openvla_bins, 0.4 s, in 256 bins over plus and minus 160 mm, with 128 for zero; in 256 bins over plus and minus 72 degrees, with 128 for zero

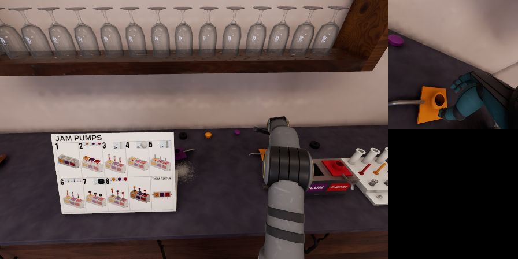R 366 78 840, -1 78 63, 67 -47 58, 48, tips 12 9 105, 18 69 106, 3 70 105. Base. Camera 662, 0 -78 -63

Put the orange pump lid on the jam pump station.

129 129 128 127 129 128 152 128 128 128 128 128 128 128 128 128 128 128 128
